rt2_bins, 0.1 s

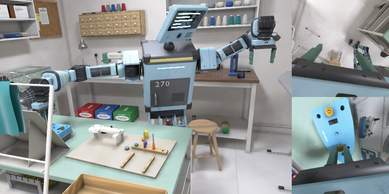R 361 -730 981, 0 0 -100, 89 -46 0, 18. L 315 485 1226, 0 0 -100, 0 -100 0, 110. Base. Camera 1521 -241 1460, -95 5 -31, 7 100 -5

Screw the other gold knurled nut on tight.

0 128 128 126 129 126 126 254 128 128 128 128 128 128 0 128 128 128
